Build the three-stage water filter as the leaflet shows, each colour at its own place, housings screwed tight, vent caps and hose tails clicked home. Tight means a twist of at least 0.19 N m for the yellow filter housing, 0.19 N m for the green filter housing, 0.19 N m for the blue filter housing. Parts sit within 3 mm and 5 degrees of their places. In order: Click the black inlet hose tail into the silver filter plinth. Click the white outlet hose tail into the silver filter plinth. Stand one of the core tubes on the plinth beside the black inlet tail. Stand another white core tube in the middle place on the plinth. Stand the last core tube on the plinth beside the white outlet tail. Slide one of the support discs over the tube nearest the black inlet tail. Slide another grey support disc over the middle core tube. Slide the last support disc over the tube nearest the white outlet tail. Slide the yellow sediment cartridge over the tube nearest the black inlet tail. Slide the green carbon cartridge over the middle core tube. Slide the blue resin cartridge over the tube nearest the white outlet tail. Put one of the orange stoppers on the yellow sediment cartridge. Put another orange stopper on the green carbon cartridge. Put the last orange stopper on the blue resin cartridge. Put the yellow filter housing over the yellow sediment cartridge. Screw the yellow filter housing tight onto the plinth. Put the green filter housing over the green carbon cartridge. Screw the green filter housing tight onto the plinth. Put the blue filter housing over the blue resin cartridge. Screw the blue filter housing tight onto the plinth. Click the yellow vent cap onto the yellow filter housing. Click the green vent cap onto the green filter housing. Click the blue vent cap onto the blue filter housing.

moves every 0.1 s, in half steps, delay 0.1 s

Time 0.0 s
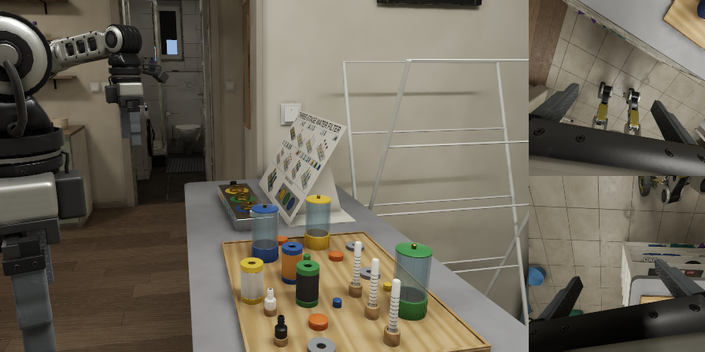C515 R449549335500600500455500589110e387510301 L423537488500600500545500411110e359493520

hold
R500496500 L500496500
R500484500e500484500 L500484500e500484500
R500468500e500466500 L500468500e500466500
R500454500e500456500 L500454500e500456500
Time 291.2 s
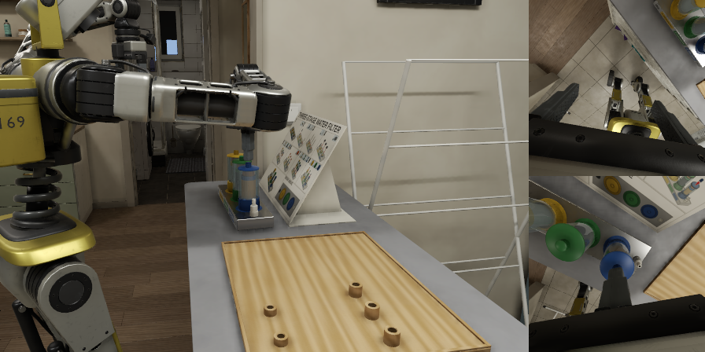C515 R488557529500600500582500443000e500515460 L404512561500600500571500430110e337470584

R500500500500500500528
hold
hold
hold
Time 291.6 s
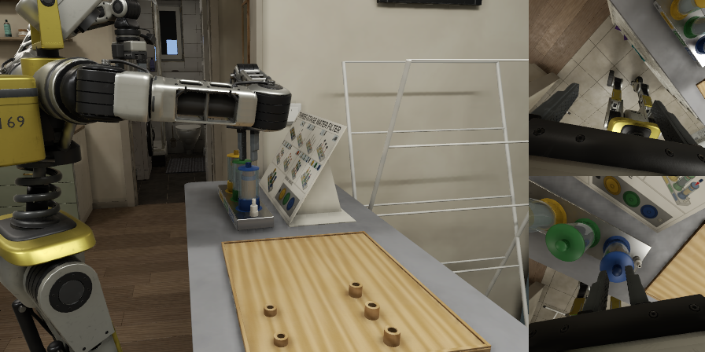C515 R488557529500600500582500443028e500515460 L404512561500600500571500430110e337470584

hold
R500508500
R500518500
R500522500
R500520500
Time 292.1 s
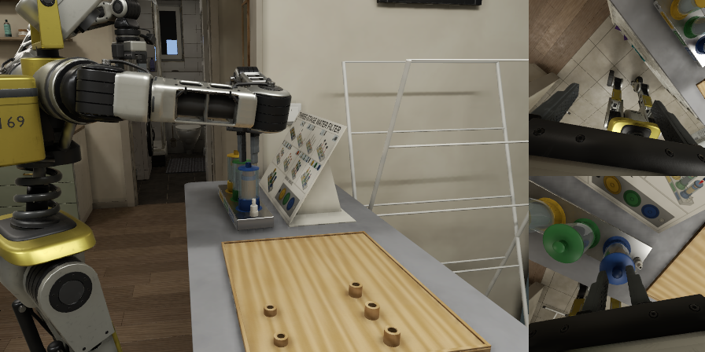C515 R488559529500600500582500443028e500515459 L404512561500600500571500430110e337470584

R500512500
hold
hold
R500500500500500500472
hold
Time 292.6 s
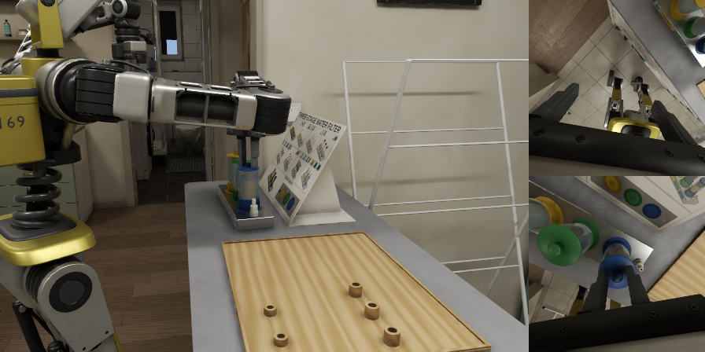C515 R488561529500600500582500443028e500517459 L404512561500600500571500430110e337470584

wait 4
R500498500
R500496500
hold
hold
R500498500500500500513
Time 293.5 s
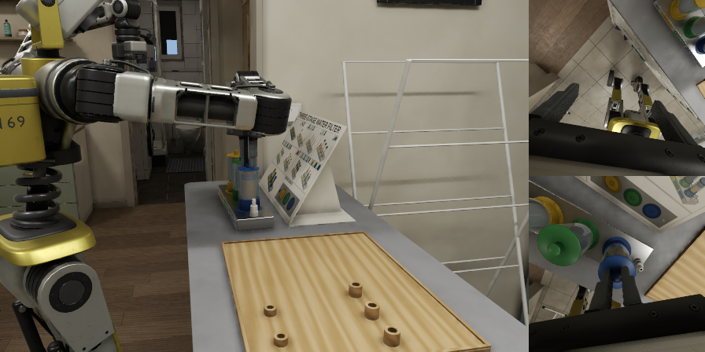C515 R488561529500600500582500443015e500517459 L404512561500600500571500430110e337470584

R500500500
hold
hold
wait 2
R500476500500500500540
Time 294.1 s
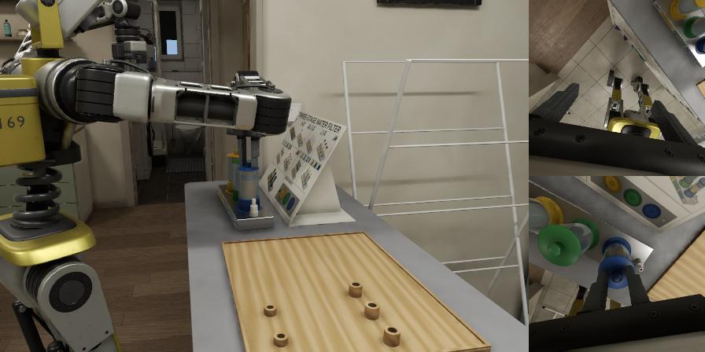C515 R488561529500600500582500443028e500517459 L404512561500600500571500430110e337470584

R498448498500500500540
R495426492500500500540e504452500
R487420483500498500540e505428488 Le500500500
R473434460500500500535e506436468
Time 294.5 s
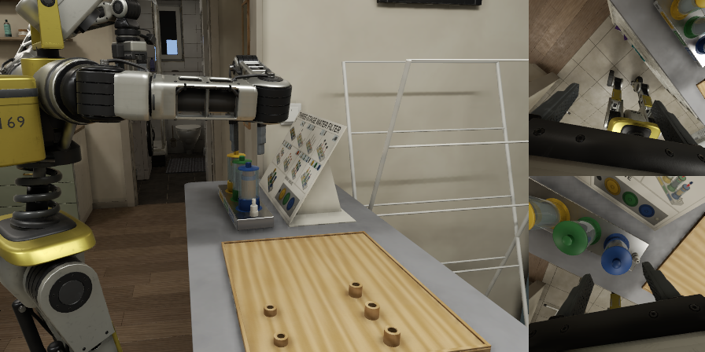C515 R487549528500600500582500443089e500511459 L404512561500600500571500430110e337470584

R458454439e507464450
R449470426e506478446
R447480424e502474446
R456488437e501480452
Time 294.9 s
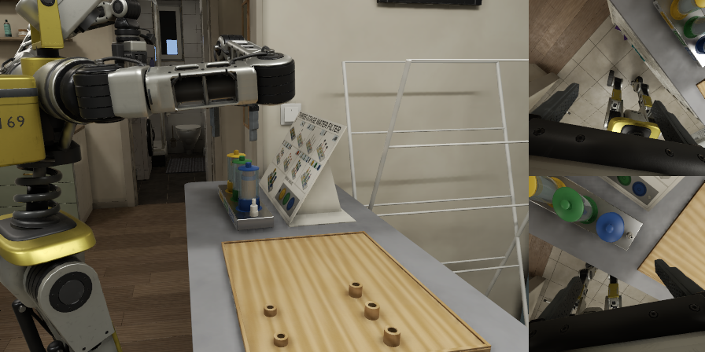C515 R478539515501600500582500443110e502501450 L404512561500600500571500430110e337470584

R469492456e500490468
R483494479
hold
R500500500
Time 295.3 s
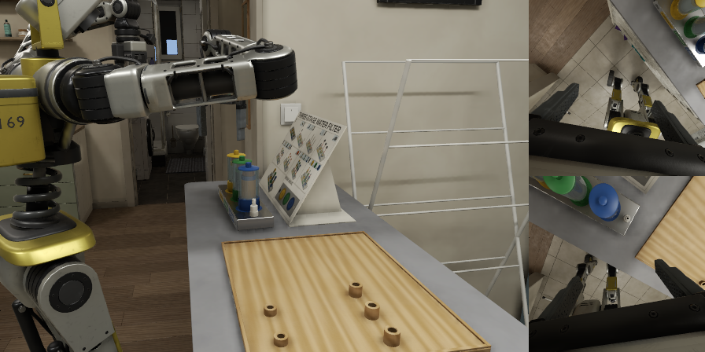C515 R472538507500600500582500443110e502498443 L404512561500600500571500430110e337470584

hold
hold
hold
hold
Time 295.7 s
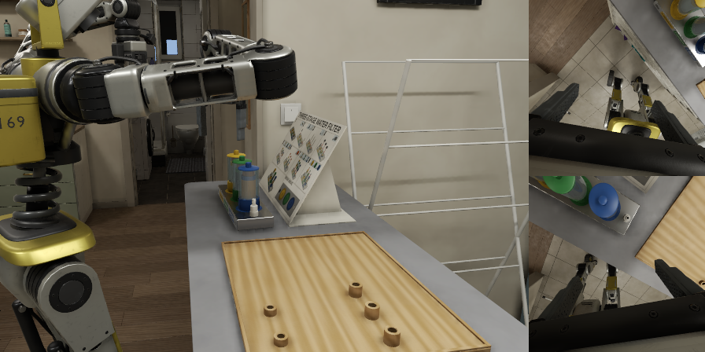C515 R472538507500600500582500443110e502498443 L404512561500600500571500430110e337470584

hold
hold
hold
hold
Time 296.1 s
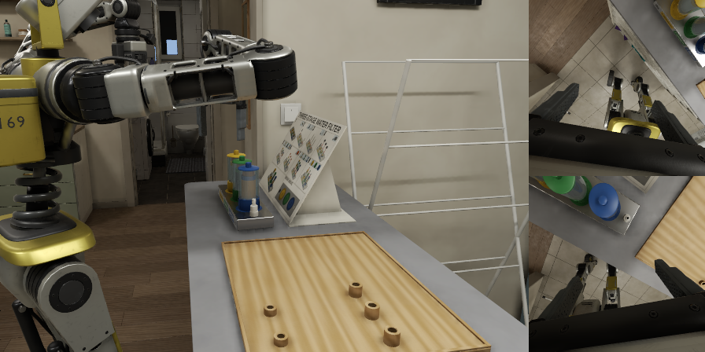C515 R472538507500600500582500443110e502498443 L404512561500600500571500430110e337470584

done
